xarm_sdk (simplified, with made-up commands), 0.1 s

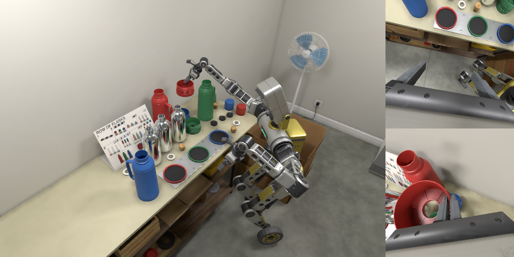R 540 -577 1135, 63 -15 -76, -22 -98 1, 5. L 405 245 1111, 27 -32 -91, -77 -64 0, 110. Base. Camera 696 1131 2106, -9 -76 -64, -99 12 0
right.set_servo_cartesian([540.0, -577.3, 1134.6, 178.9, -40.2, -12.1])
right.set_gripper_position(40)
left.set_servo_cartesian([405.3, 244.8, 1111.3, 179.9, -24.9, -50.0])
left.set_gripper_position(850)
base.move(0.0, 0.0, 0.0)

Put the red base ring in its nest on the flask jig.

right.set_servo_cartesian([545.5, -524.0, 1144.6, 179.6, -40.2, -10.0])
right.set_gripper_position(0)
left.set_servo_cartesian([405.2, 244.9, 1111.6, 179.9, -24.9, -50.0])
